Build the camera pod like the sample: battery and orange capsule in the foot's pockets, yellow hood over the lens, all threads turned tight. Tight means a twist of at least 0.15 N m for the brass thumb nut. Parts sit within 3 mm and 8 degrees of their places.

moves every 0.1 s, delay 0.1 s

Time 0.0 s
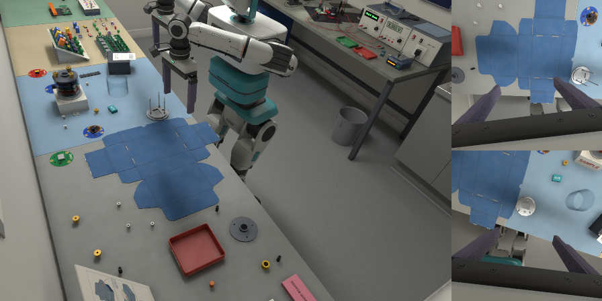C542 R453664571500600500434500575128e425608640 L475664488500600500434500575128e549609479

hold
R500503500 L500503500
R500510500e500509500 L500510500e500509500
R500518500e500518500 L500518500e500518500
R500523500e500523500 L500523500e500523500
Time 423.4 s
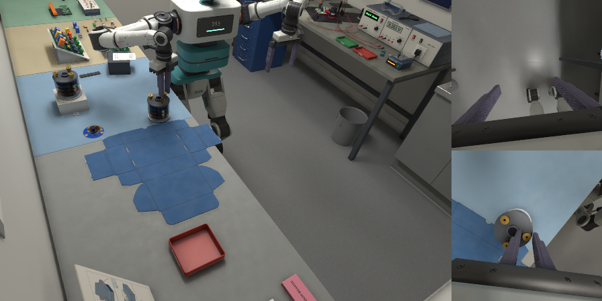C542 R453707562500600500538500592027e384661584 L581678594500600500414500449128e602622665

R499500500500448500500
R500499500500448500500
R500500500500447500500
R500500500500447500500
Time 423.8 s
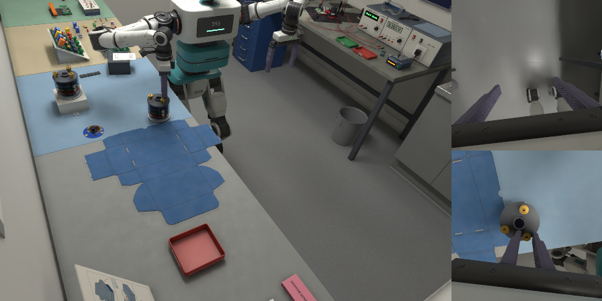C542 R452707562500600500460500592027e384661584 L581678594500600500414500449128e602622665

R500500499500448500500
R500500500500447500500
R500500500500447500500
R500500500500447500500e499498500
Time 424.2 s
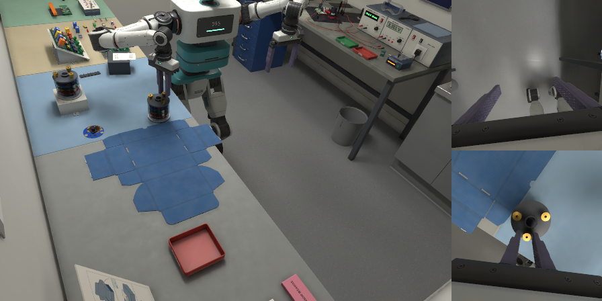C542 R452707562501600500406501535027e384662584 L581678594500600500414500449128e602622665

R500500500500447500500
R500500500500448500500
R500500500500448500500
R500500500500447500500
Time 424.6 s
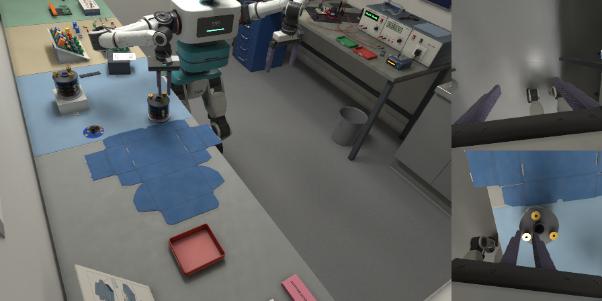C542 R453707562501600500410501457027e384662584 L581678594500600500414500449128e602622665

R500500500499450500486
R500500500499468500500
R500500500500487500500
hold
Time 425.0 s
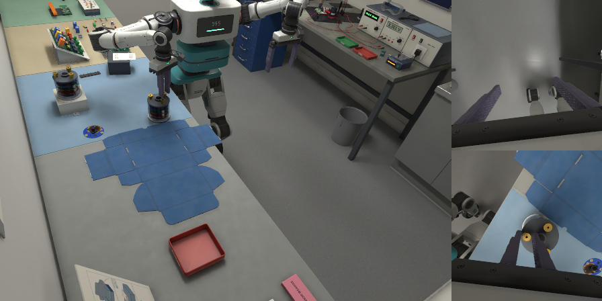C542 R452707562501600500449500414023e384662584 L581678594500600500414500449128e602622665

hold
R500500500500500500500
hold
R500500500500500500490
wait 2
R500500500500522500500
R500500500500545500500
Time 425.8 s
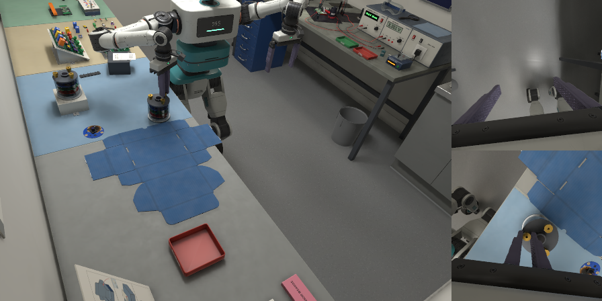C542 R452707562501600500439501421018e384662584 L581678594500600500414500449128e602622665

R500500500500552500500
R500500500500552500500e499497500
R500500500500553500500
R500500500500553500500
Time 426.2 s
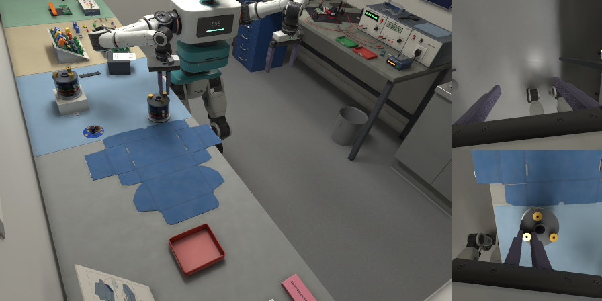C542 R452707562501600500401500488018e383661584 L581678594500600500414500449128e602622665

R500500500500553500500
R500500500500553500500
R500500500500553500500
R500500500500553500500
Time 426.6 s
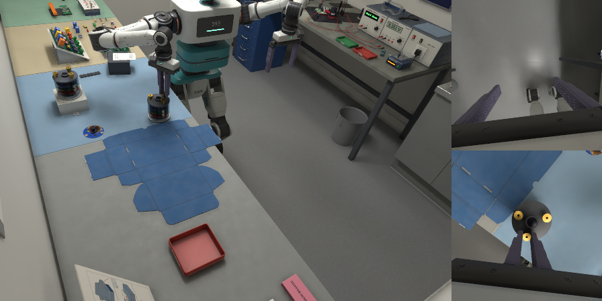C542 R453707562500600499423501564018e384662584 L581678594500600500414500449128e602622665

R500500500500552500500
R500500500500552500500
R500500500500553500500
R500500500500553500500e499496501 Le499500500
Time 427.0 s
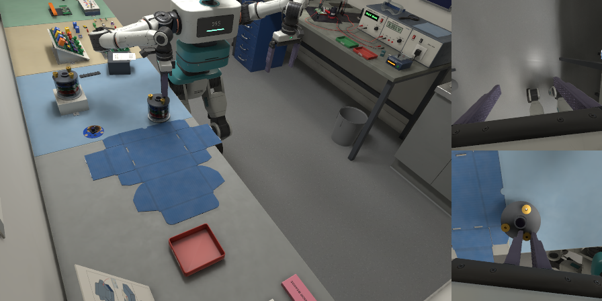C542 R452707562500600499492501600018e384662584 L581678594500600500414500449128e602622665

R500500500500553500500
R500500500500553500500
R500500500500553499500
R500500500500553500500
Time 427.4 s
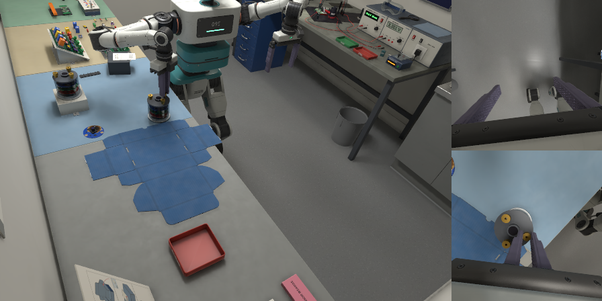C542 R452707562500600500566500575018e384661584 L581678594500600500414500449128e602622665

R500500500500553500500
R500500500500553500500
R500500500500552500500
R500500500500552500500
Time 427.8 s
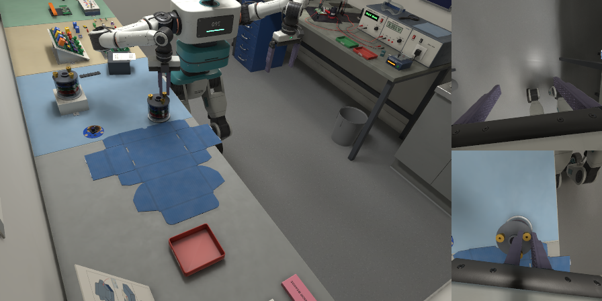C542 R452707562500600500600500504018e384661584 L581678594500600500414500449128e602622665

R500500500500553500500
R500500500500553500500
R500500500500553500500
R500500500500553500500
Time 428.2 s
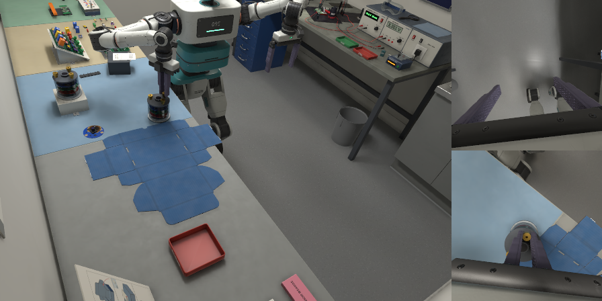C542 R452707562500600500572500431018e384661584 L581678594500600500414500449128e602622665

R500500500500553500500
R500500500500549500510
R500500500500532500508
R500500500500514500500
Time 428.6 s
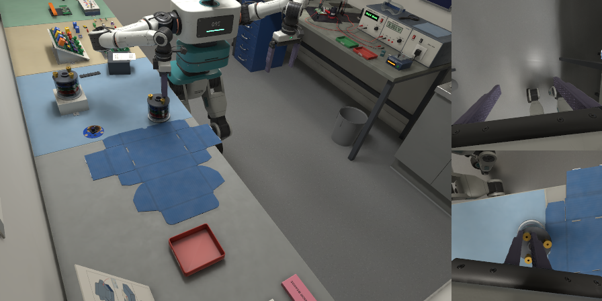C542 R453707562500600500514500401028e384661584 L581678594500600500414500449128e602622665

hold
hold
hold
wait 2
R500500500500477500500e499497500
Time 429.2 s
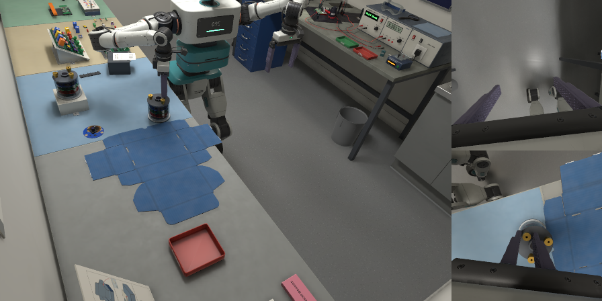C542 R452707562500600500510500401026e384661584 L581678594500600500414500449128e602622665

R500499500500454500500
R500499500500446500500
R500500500500446500500
R500500500500446500500
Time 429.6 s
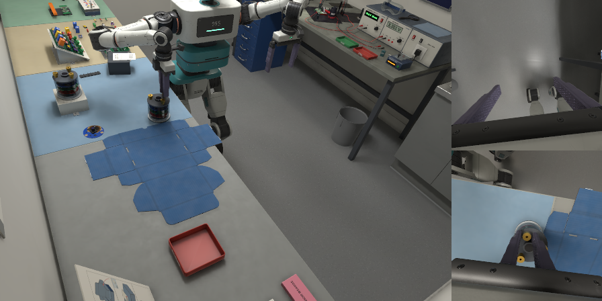C542 R452707562500600501568501427026e384661584 L581678594500600500414500449128e602622665

R500500500500446500500
R500500500500446500500
R500500500500446500500
R500500500500445499500
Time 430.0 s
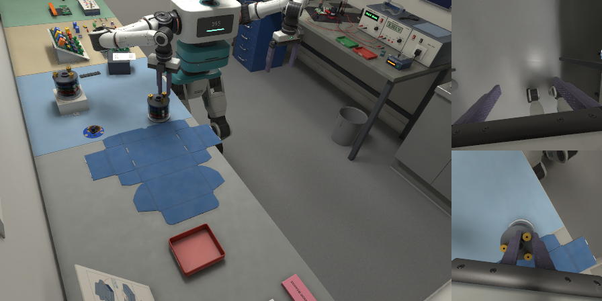C542 R452707562499600500600501501026e384661583 L581678594500600500414500449128e602622665

R500500500500445499500
R500500500500446500500e499497501 Le499500500
R500500499499446500500
R500499499500446500500
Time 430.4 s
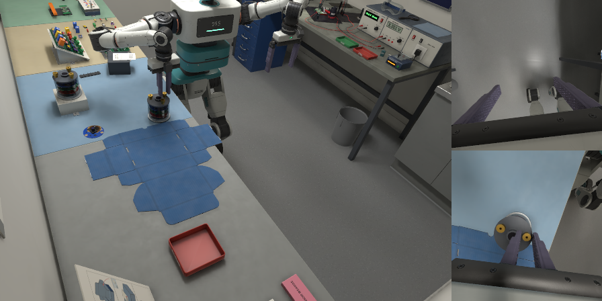C542 R452707562500600500567500574026e384661584 L581679594500600500414500449128e602622665

R500500500500446500500
R500500501500446500500
R500500500500446500500
R500500500500445500500
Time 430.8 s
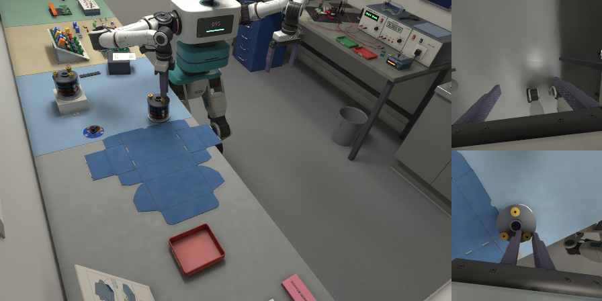C542 R452707562500600499491501600026e384661584 L581678594500600500414500449128e602622665

R500500500500445500500
R500500500500446500500
R500500500500446500500
R500500500500446500500
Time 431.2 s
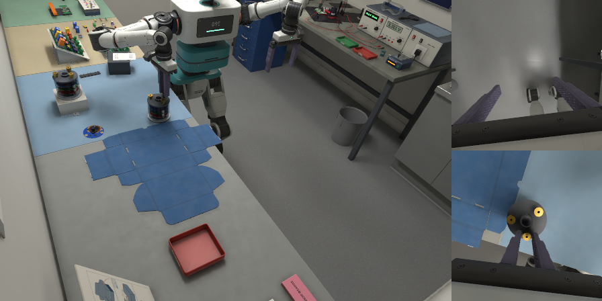C542 R453707562501600500420501560026e384662584 L581678594500600500414500449128e602622665

R500500500500446500500
R500499500500446500500e499497499
R500500500500446501500
R500500500500446500500
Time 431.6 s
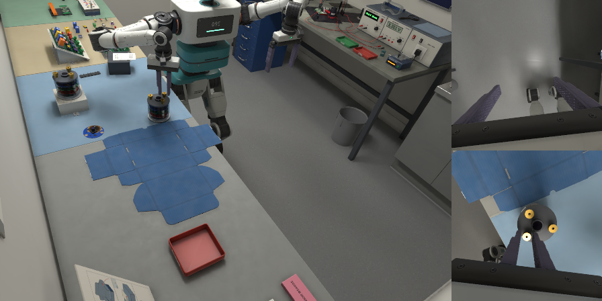C542 R452707562501600500402501483026e384661584 L581678594500600500414500449128e602622665

R500500500500449500473
R500500500500467500500
R500500500500486500500
R500500500500496500500
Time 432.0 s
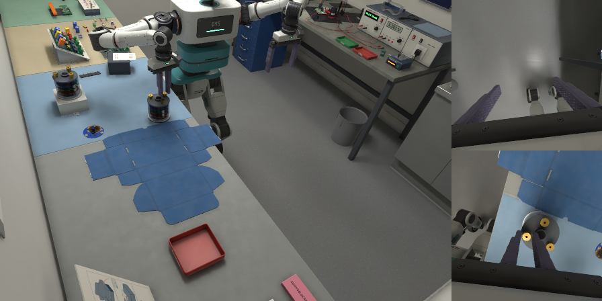C542 R453707562500600501429501430018e384662584 L581678594500600500414500449128e602622665

hold
hold
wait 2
R500500500500521500500
R500500500500542500500
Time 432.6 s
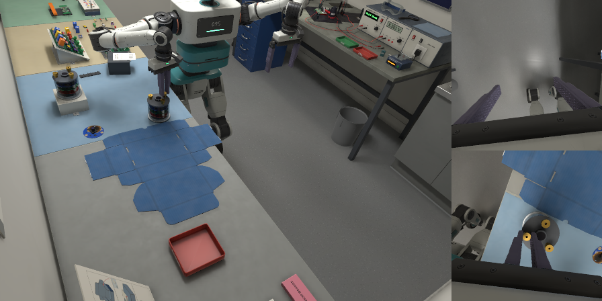C542 R453707562500600501427501431018e384662584 L581678594500600500414500449128e602622665

R500500500500550500500
R500500500500550500500
R500500500500550500500
R500500500500550500500
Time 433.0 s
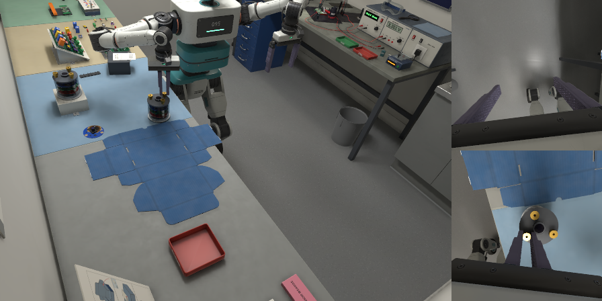C542 R453707562500600500400500499017e384662584 L581678594500600500414500449128e602622665

R500500500500550500500
R500500500500550500500
R500500500500550500500
R500500500500547500500e499497500
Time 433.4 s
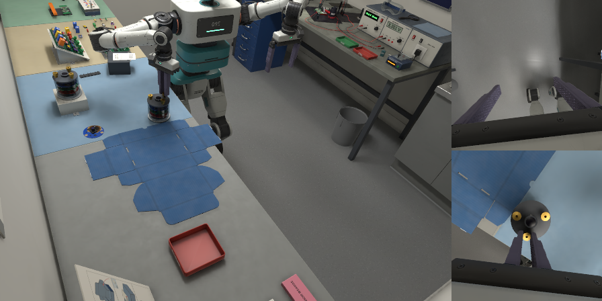C542 R452707562500600500427500568017e384662584 L581678594500600500414500449128e602622665

R500500500500529500500 Le501503499
R500500500500510500500
hold
hold
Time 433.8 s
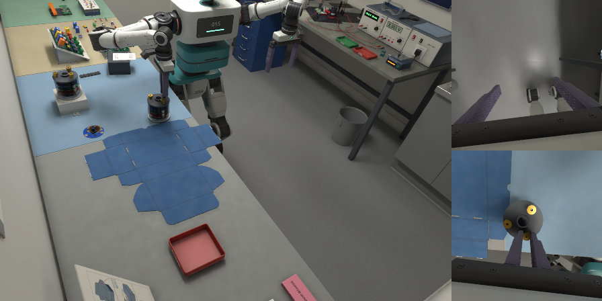C542 R452707562500600500456500590017e384661584 L581678594500600500414500448128e602623665

R500500500500502500500
R500502500500514500500
R500504500500527500500
R500505500500533500500
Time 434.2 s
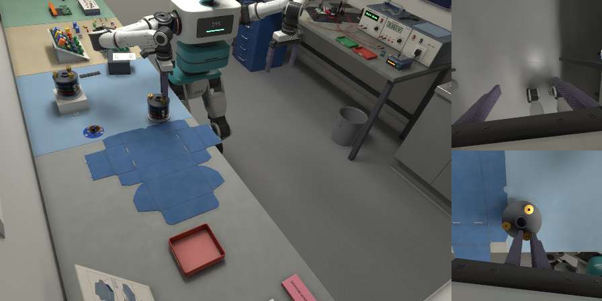C542 R452707562500600499475500597017e384661584 L581678594500600500414500449128e602623665

R500506500500534500500
R500506500500534500500
R500505500500533500500
R500505500501533500500
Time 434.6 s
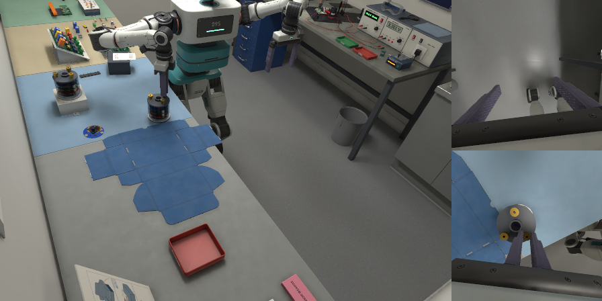C542 R452707562500600499526501597017e384662584 L581678594500600500414500449128e602623665

R500505500501534500500
R500505500500534500500
R500506500500534500500
R500506500500534500500
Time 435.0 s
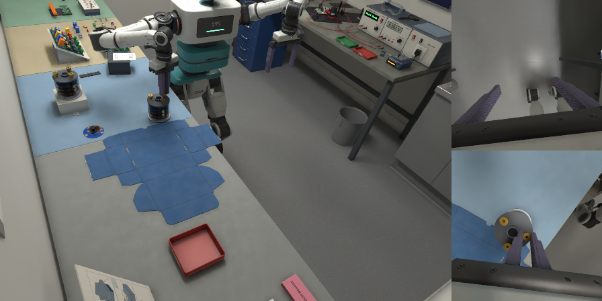C542 R452707562500600499570501571017e384662584 L581678594500600500414500449128e602623665

R500506500500534500500
R500505500501534500500
R500506500501532500500
R500506500500520500500
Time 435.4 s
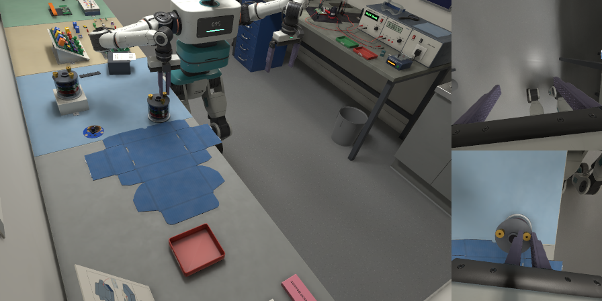C542 R453707562500600500596500530017e384662584 L581678594500600500414500449128e602623665

hold
R500505500501502500500
hold
hold
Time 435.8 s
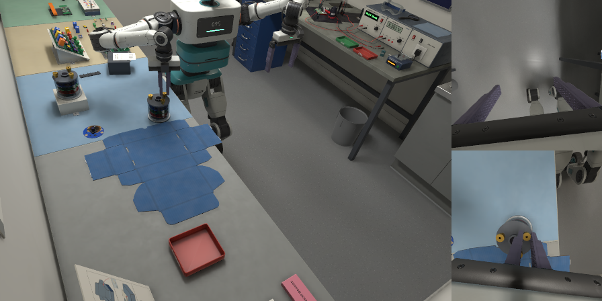C542 R453707562500600500597500524017e384662584 L581678594500600500414500449128e602623665

R500505500500503500500
R500506500500516500500
R500506500501530500500
R500506500501536500500
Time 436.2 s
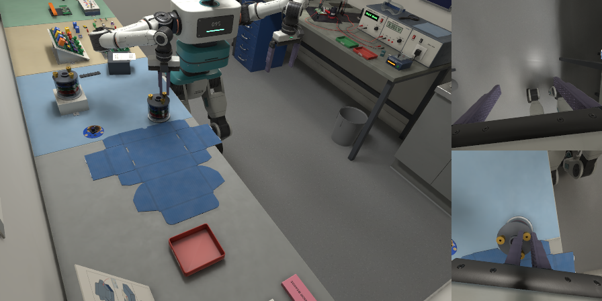C542 R453707562500600500600500502017e384662584 L581678594500600500414500449128e602623665

R499506500501535500500
R499506500501522500500
hold
hold
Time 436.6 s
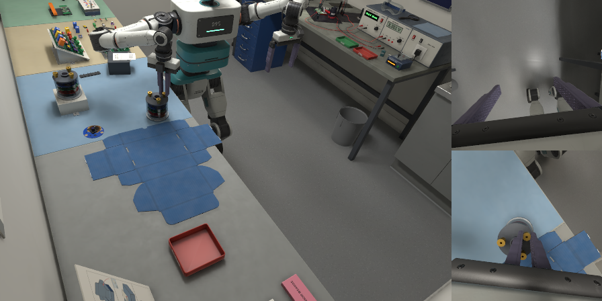C542 R452707562500600500595500470017e384662584 L581678594500600500414500449128e602623665

R500500500
R500500500500501501510
hold
hold
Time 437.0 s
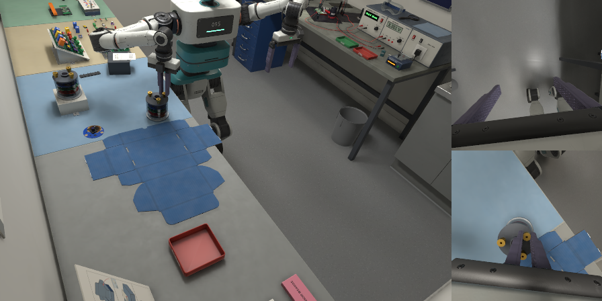C542 R452707562500600500595500469017e384662583 L581678594500600500414500449128e602623665

hold
hold
hold
R500493500500500499500
R501486500
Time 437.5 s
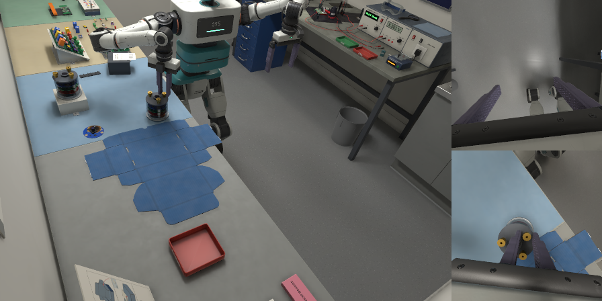C542 R452707562499600500595500469027e384662583 L581678594500600500414500449128e602623665

R503475502
R506466503500500500532
R511466506e514486486 Le500500500
R514471508e514477489
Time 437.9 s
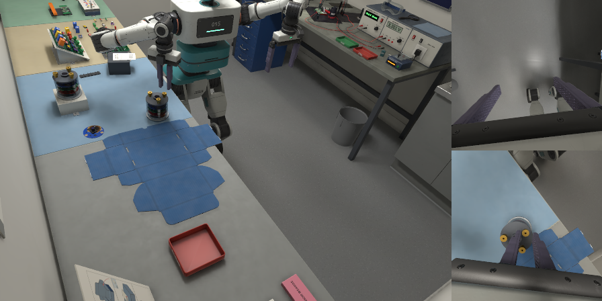C542 R454695563501600500595499469027e389659579 L581678594500600500414500449128e602623665

R518473510e515474489
R526474514e522475485
R533476517e528475483
R535483518e527475486
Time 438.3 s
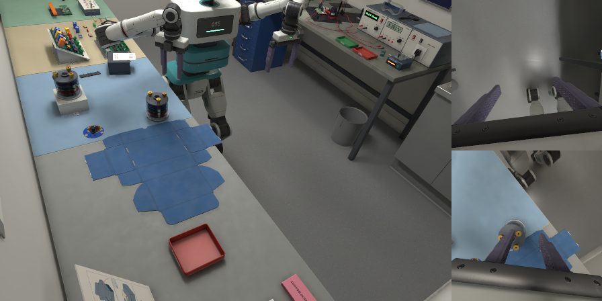C542 R464683569500600500595500469059e399648573 L581678594500600500414500449128e602623665

R531490517e524476491
R522497512e515483496
R513502507e508492498
Re501497500
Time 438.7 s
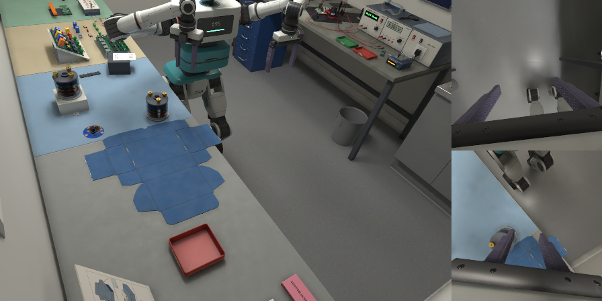C542 R475679576500600500595500469059e406640570 L581679594500600500414500449128e602623665

R501501501
hold
hold
hold
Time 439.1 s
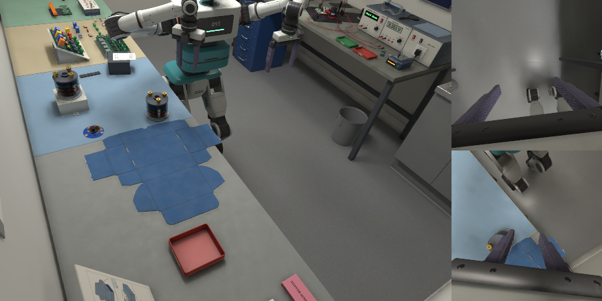C542 R476680576500600500595500469059e406640571 L581678594500600500414500449128e602623665

hold
hold
hold
hold
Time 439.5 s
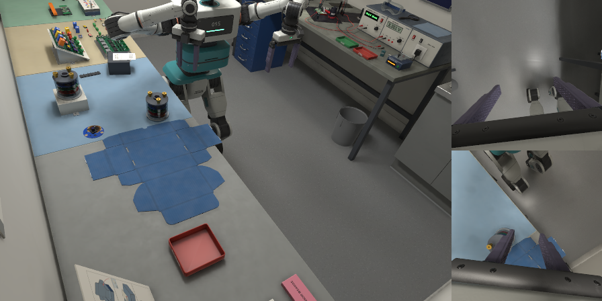C542 R476680576500600500595500469059e406640571 L581678594500600500414500449128e602623665

hold
hold
hold
hold
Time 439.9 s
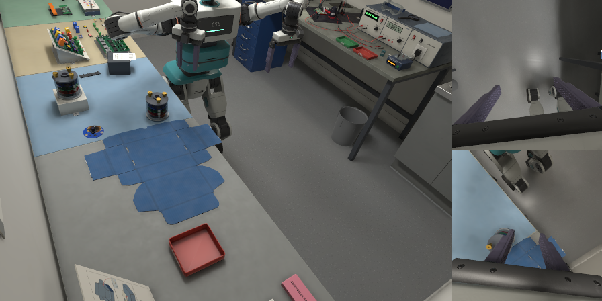C542 R476680576500600500595500469059e406640571 L581678594500600500414500449128e602623665

done
